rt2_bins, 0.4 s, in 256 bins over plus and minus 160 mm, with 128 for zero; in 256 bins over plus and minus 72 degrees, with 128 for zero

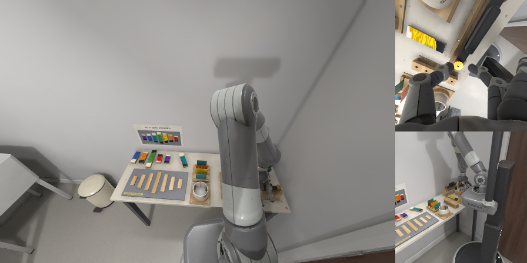R 356 -227 157, 0 -1 -100, -97 -26 0, 32, tips 0 -28 175, 30 124 158, 0 27 178, -30 119 162. Base. Camera 22 147 922, 73 -10 -67, -13 -99 0

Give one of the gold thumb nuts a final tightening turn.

0 129 133 109 128 128 132 201 128 128 128 128 128 128 128 128 128 128 129 127 128 128 128
